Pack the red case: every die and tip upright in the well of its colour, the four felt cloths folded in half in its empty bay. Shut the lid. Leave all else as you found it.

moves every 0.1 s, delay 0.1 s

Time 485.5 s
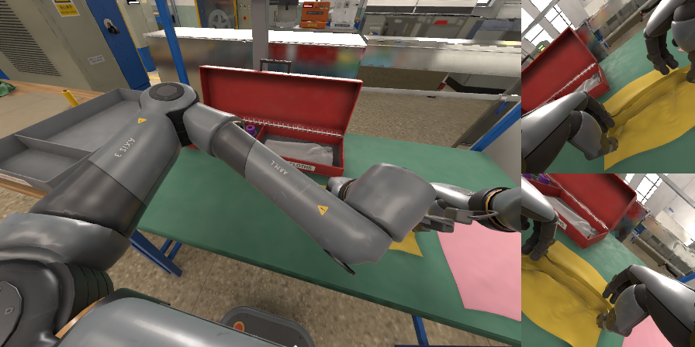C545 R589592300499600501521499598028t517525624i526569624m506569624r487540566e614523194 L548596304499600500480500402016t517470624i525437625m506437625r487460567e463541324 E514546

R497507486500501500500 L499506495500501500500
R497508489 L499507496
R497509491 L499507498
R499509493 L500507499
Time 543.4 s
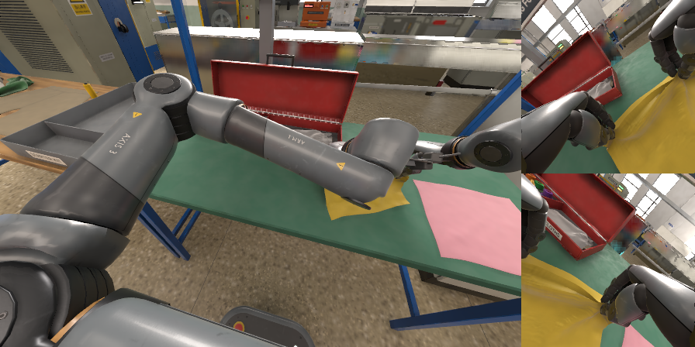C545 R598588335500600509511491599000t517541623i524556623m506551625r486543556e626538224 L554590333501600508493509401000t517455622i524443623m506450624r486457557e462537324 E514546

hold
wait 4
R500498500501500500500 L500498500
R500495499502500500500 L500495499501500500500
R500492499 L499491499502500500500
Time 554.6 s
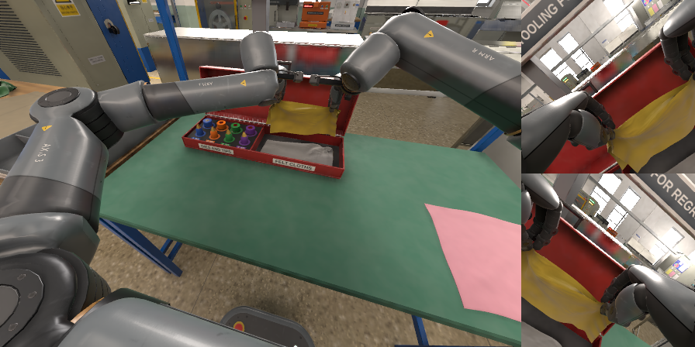C545 R559564384509594532529467590000t517541623i524556623m506551625r486543556e604540278 L517565398510594532471533410000t517455623i524443623m506451624r486457557e424542321 E514546

R502508508502500500500 L503508508
R502506506502500500500 L502506506501500500500t506465479
R502504504 L501504504501500500500
R501502502 L501503502i499516493
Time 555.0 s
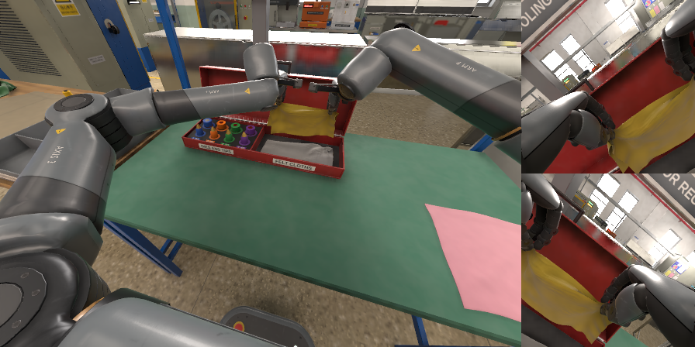C545 R560567388509594534529465589000t517541623i524556623m506551625r486543556e603541279 L519568402510594533471535411000t517455623i524443623m506451624r486457557e425544322 E514546

R500502501
hold
hold
hold
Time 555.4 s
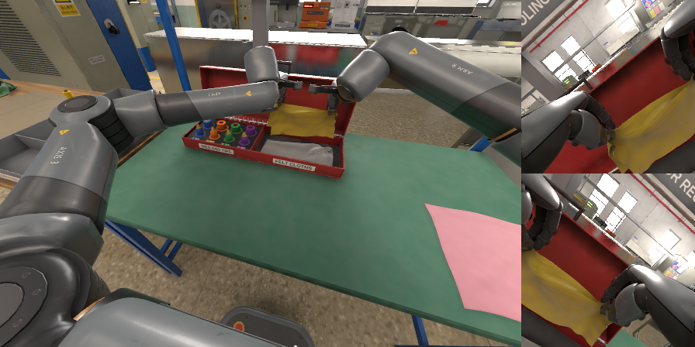C545 R560568389509594534529465589000t517541623i524556623m506551625r486543556e603541279 L519569402510594534471535411000t517455623i524443623m506451624r486457557e425544322 E514546

hold
L500500500
hold
hold
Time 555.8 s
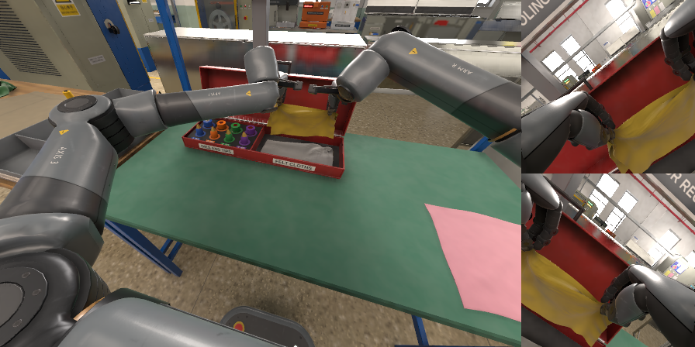C545 R560568389509594534529465589000t517541623i524556623m506551625r486543556e603541279 L519569402510594534471535411000t517455623i524443623m506451624r486457557e426544322 E514546

hold
hold
hold
hold
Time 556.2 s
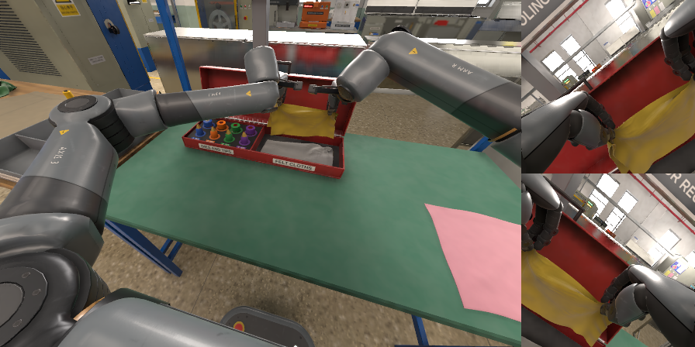C545 R560568389509594534529465589000t517541623i524556623m506551625r486543556e603541279 L519569402510594534471535411000t517455623i524442624m506451624r486457557e426544322 E514546

hold
R500501499 L500501499
R500503498 L499504498
R500507496 L499507497
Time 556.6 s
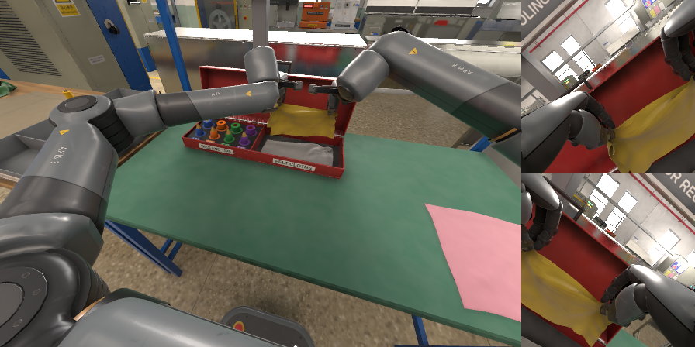C545 R560568388509594534529465589000t517541623i524556623m506551625r486543556e604542279 L519569402510594534471535411000t517455623i524442624m506451624r486457557e425545322 E514546

R500509495499500500500 L499509495499500500500
R499511493498500501500 L498512493498500501500
R498513491497500501500 L497513492497500501500
R497514489496500501500 L497514490496500501500e495499498
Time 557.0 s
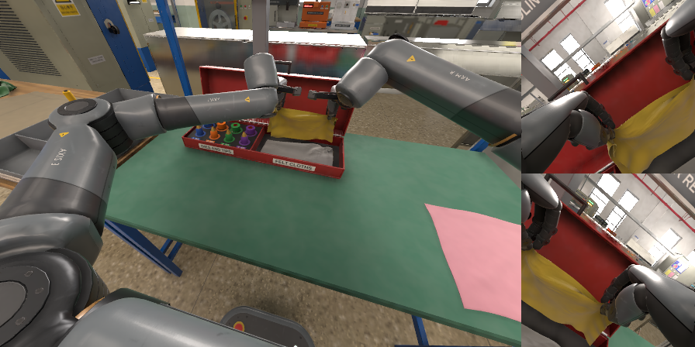C545 R560573386508594532529467590000t517541623i524556623m506551625r486543556e605543278 L518574399509594532471533410000t517455623i524442624m506451624r486457557e424546321 E514546

R496513489495500501500 L497513489496500501500
R496512489495500501500 L496512489496500502500
R496512488495499501500 L496512489495500502500
R496512488495499502500 L496512488495500501500
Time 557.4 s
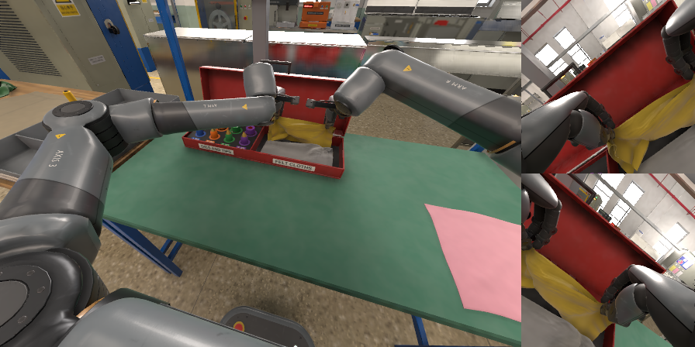C545 R558579381507596526529473592000t517541623i524556623m506551625r486543556e606544277 L516579395508596526470527408000t517455623i525442624m506452624r486457557e422546320 E514546

R497512488495500502500 L497512487495500501500
R496511487495500502500 L496512488494500502500
R496511487495500501500 L496511488494500502500
R496511488495500501500 L496511488495500502500
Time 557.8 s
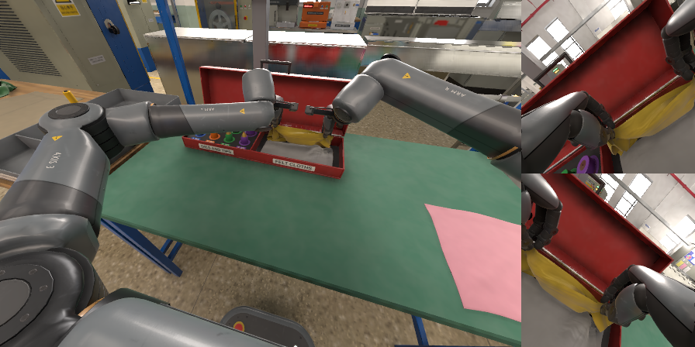C545 R557584375504598518530482594000t517541623i524556623m506551625r486543556e607546276 L514585388505598517470518406000t517455623i525442624m506452624r486457557e420547320 E514546

R496511487495500501500 L497511487495500501500
R496511487495500502500 L496511487495500501500
R496511487494500502500 L496510487495500502500
R497511487494500502500 L497511487494500502500
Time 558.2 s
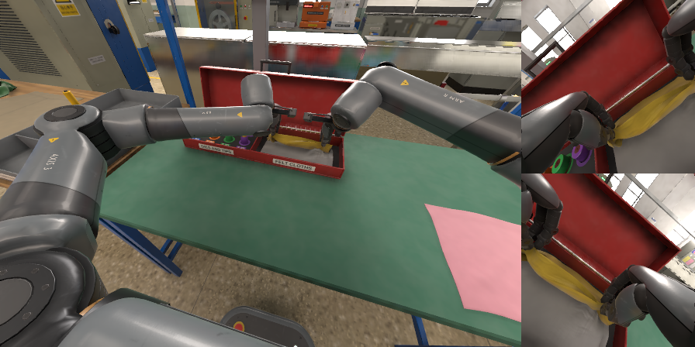C545 R555589370502599512530488595000t517541623i524556623m506551625r486543556e608547275 L513590383503599511470512405000t517455623i525442624m506452624r486457557e418548319 E514546

R497510487494500502500 L497511487494500502500
R497510488494500501500 L496510487494500502500e496497498
R496509488495500501500 L496509488494500502500m500516489
R496508489495500502500 L497507490495500501500
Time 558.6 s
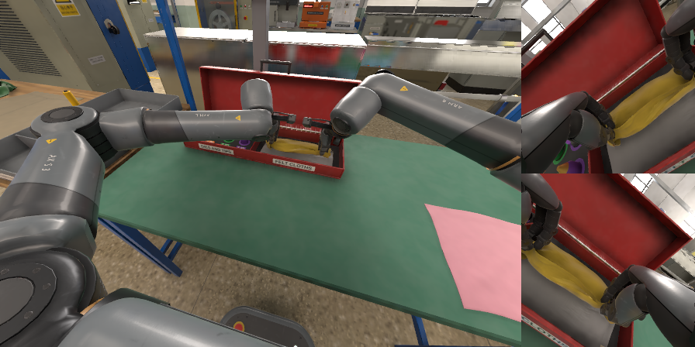C545 R553593364499600502530498595000t517541623i524556623m506551625r486543556e609548275 L511594377500600502470502405000t517455623i525442624m506452624r486457557e417547318 E514546

R498506491495500502500 L498507491496501501500
R499505494 L499505494497500501500
R499504496498500500500 L499504496497500501500
R499502497 L499502497
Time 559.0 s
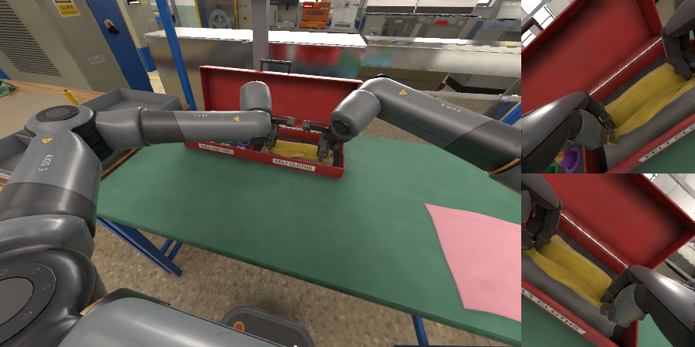C545 R552596361498600497530503595000t517541623i524556623m506551625r486543556e609549275 L510597374498600497469496405000t517455622i525442624m506451624r486457557e417547318 E514546

R499501498
R500500499
hold
hold
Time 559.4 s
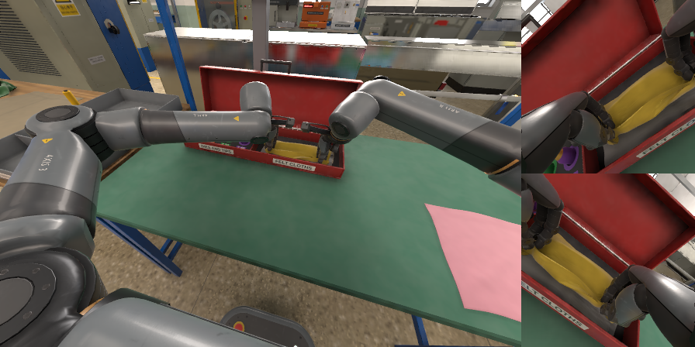C545 R552596360498600497530504595000t517541623i524556623m506551625r486543556e609549274 L510597374498600496469496405000t517455622i525442624m506452624r486457557e417547318 E514546

hold
hold
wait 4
Lt504467480
Lm500515490
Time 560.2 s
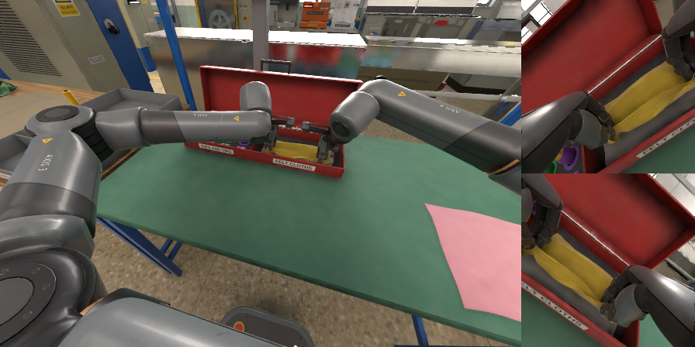C545 R552596360498600497530504595000t517541623i524556623m506551625r486543556e609549274 L510597374498600496469496405000t519452622i525441624m506452623r486457557e417547318 E514546

hold
R500500500499500501500
R500500499497500501500 L500501498497500501500
R500501498495500502500 L499501497494500502500
R500501498493499502500 L499501497493500502500
R500502498492500502500 L499501497493500502500
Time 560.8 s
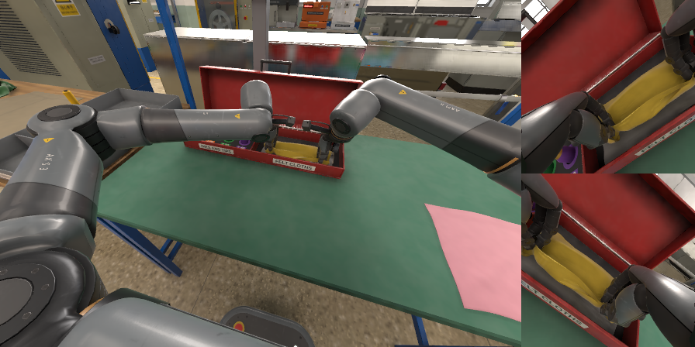C545 R552596359495599490530511595000t517541623i524556623m506551625r486543556e608549275 L509597372496599489469489405000t519452622i525440624m506452623r486457557e418547319 E514546

R500501498493500502500 L499501498494500502500
R500500498495500502500 L499500498495500502500
R500500499
hold
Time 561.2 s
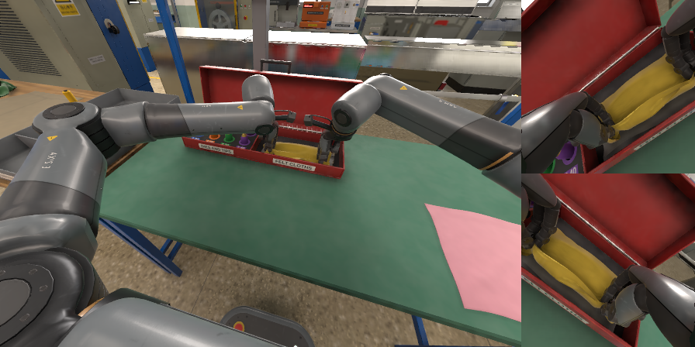C545 R552596358493598483529519594000t517541623i524556623m506551625r486543556e607549276 L509597371494598483470482406000t519451621i525440624m506452623r486457557e420546319 E514546

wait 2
Rt505534481i499485493m500481488 Lt503471482m500514491
R501500501t503521490i499492497m500490493r500499503 L500500501t501484491i499512495m500505495r500501503
R501500502499500500500t500500498i500503500m500505498r500500506 L500501502499500500500t498506500i500501499m500491500r500503507
Rt499488501i501509501m500513499r500498509 Lt497519502i500495500m500484501r500501507
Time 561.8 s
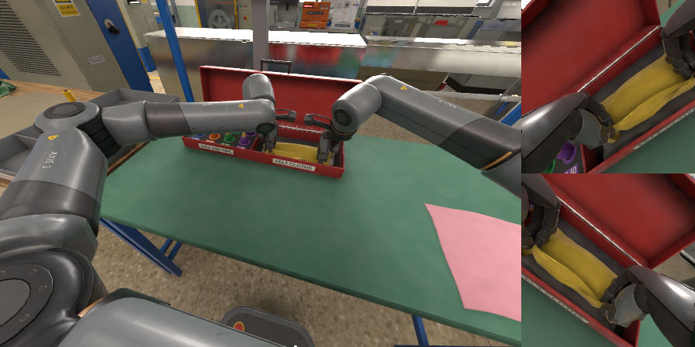C545 R552597359493598483529519594000t518541622i524557624m506552625r487542558e607549277 L509597372494598482470481406000t519451621i525440624m506451623r487458558e420546320 E514546

R500501501t499485501i501509501m500514500r500498507 L500501501t497522502i500496500m500482502r500502507
Rt499485502m500512501r500499505 L500500501t496522502i500496500m500484502
R500500500t500494501i500502501m500504501r500500502 Lt499508501m500495501
R500499500t500499500 L500498500t500501500m500500501r500500501
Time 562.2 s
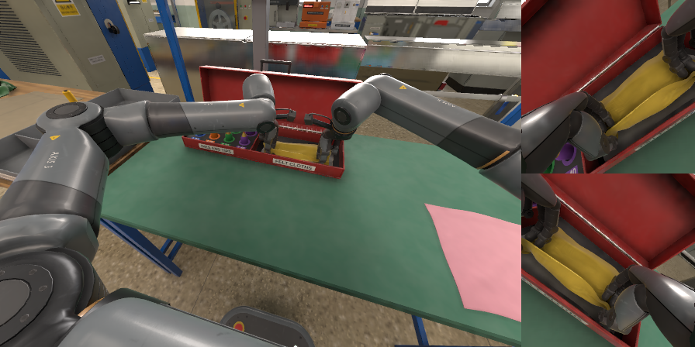C545 R552597359493598482529519594022t517528623i525566625m506566624r487540566e607550277 L509598372494598482470481407023t516473623i525435624m506433624r487460566e420547320 E514546

R500497501499500500500i500499500 L500497500499500500500m500503500
R500494500498500501500t500501500m500499500 L500494500498500501500t500498500m500502500
R500491500497500501500t500501500 L500492500497500501500
R500489499496500501500 L501489499496500501500i500501500
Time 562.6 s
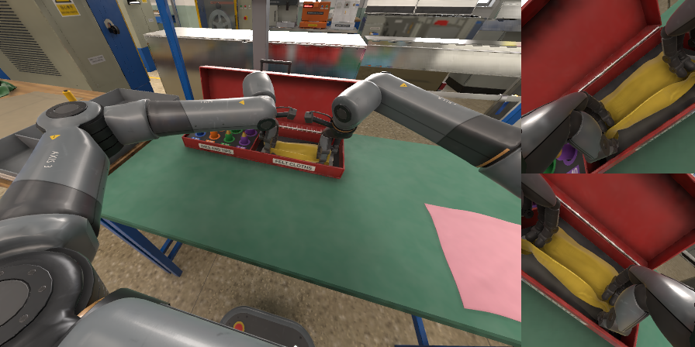C545 R552595359492597479529522593021t517528623i525565625m506565625r487540566e606549278 L509596372493598479470478407021t517472623i525434624m506435625r487460567e421546320 E514546

R500487499495499501500 L501486499495500501500
R500486500495500501500 L500485499495500501500
R500485500496500501500 L500486499496500502500
R500486499496500502500 L500486499496500501500e506489501
